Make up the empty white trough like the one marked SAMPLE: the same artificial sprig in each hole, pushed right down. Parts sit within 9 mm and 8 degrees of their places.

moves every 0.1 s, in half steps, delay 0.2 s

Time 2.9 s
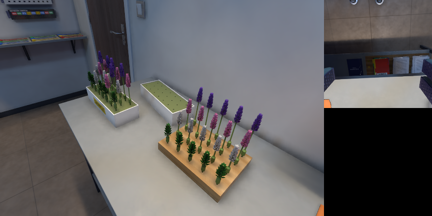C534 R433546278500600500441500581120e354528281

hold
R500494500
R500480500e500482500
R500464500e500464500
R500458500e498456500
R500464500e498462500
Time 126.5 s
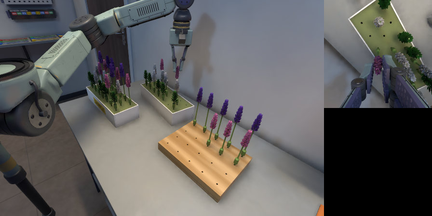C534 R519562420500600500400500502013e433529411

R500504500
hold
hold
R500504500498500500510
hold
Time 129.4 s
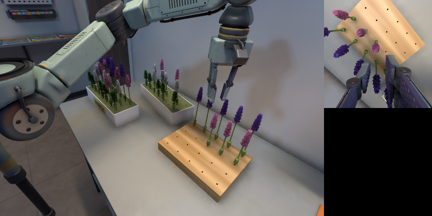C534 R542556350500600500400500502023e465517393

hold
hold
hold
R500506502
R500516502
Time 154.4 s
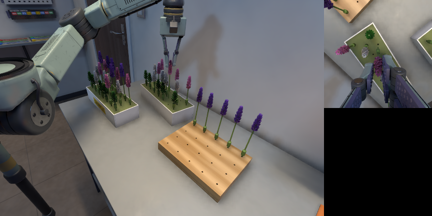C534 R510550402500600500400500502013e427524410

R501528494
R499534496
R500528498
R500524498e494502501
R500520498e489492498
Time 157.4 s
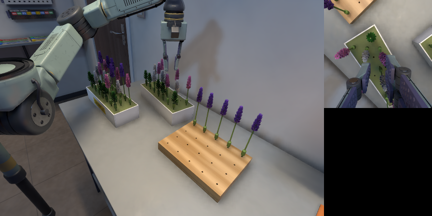C534 R511552400500600500400500496023e426523410

R536492461500462500500
R534500464500462500500
R533504466500464500500
R533504466500464500500
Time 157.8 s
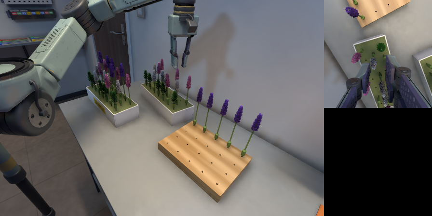C534 R518548393500600500404500471023e433517406

R533506466500464500500
R532508464500464498500e533498490
R534508464500466498500e537510494
R534508464500466500500e539508491
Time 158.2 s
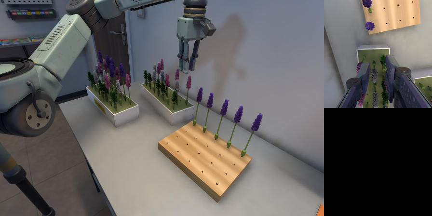C534 R525549386499600500415500447023e439513403

R534510464500470500500
R531510466500474500500
R524508474500482498500
R519504480500488498500
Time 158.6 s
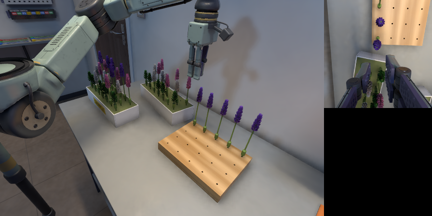C534 R532551378500600500429500429023e447514401

R510502490
hold
hold
R498500500
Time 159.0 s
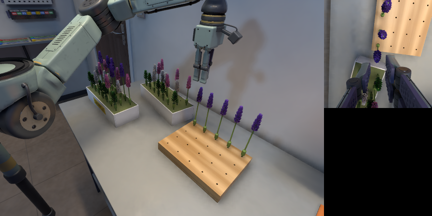C534 R535552375500600500435500424023e451513399

R498502500
R500510500
R500524502
R500544502
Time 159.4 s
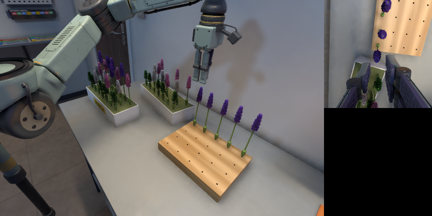C534 R535552375500600500435500424023e451514399

R500556500
R500550500
R500534498
R498516500
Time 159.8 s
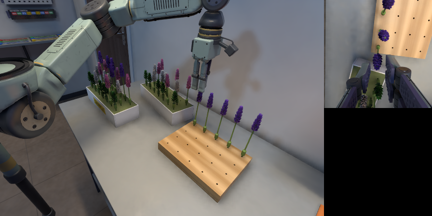C534 R535561375500600500435500424023e450517401

hold
R500500500
R500500500500500500488
hold
hold
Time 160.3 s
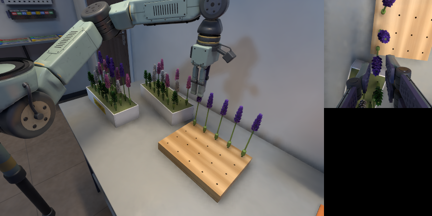C534 R535565375500600500435500424023e450519402

hold
hold
hold
hold
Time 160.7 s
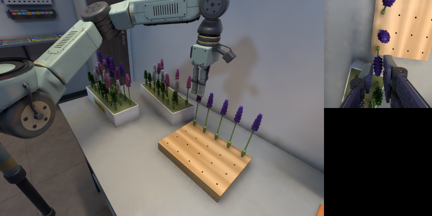C534 R535565375500600500435500424015e450519402

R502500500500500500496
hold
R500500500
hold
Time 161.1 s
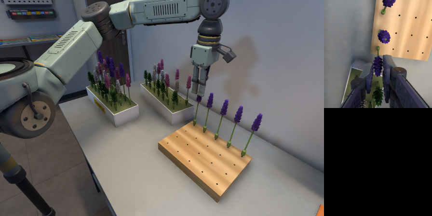C534 R535565375500600500435500424014e450519402

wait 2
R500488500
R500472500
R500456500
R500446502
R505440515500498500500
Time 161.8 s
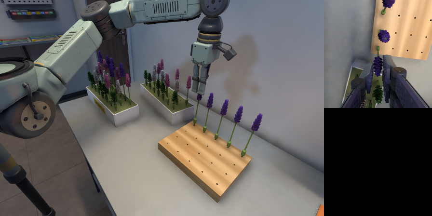C534 R535562375500600500435500424014e450518402

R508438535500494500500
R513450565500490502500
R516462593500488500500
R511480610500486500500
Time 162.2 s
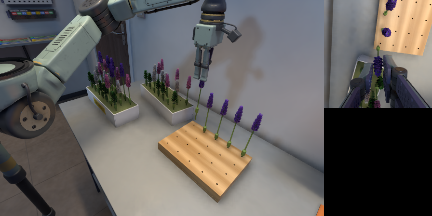C534 R536552377500600500435500424016e451513399

R499490614502484500500
R483496613502482500500
R464498612502482500500
R447500607502482500500
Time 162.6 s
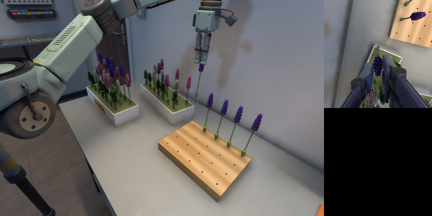C534 R538544399500600499444499417014e452514398

R437500596502482500500
R424498590500482500500
R417496581500486500500
R420494567500488500500
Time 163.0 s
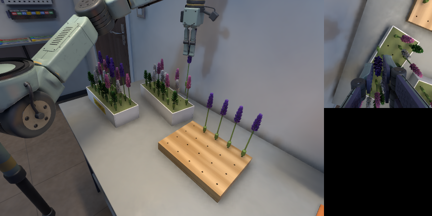C534 R528544420500600500455500411014e445515402

R430494551500492502500
R451496535500494502500
R469498522
R485500509
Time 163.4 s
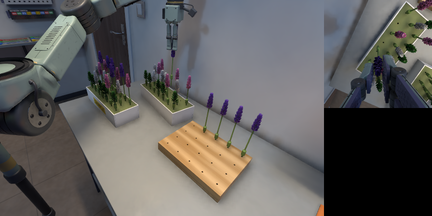C534 R512543435500600500463500407014e432515405

R494500503
hold
hold
R502516498
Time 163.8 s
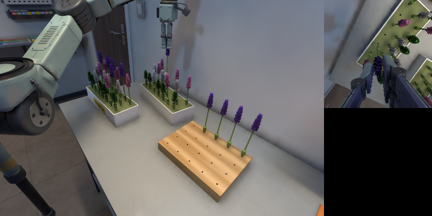C534 R507543437500600500464500407014e429515406

R502532498
R502536500
R502528500
R500522500
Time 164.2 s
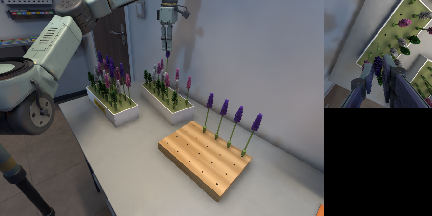C534 R508546437500600500464500407014e429516406

R500520500
R500514500
hold
hold
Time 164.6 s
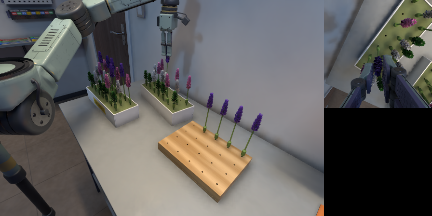C534 R508551437500600500464500407014e427518408

hold
R500512500
R500524500
R500528502
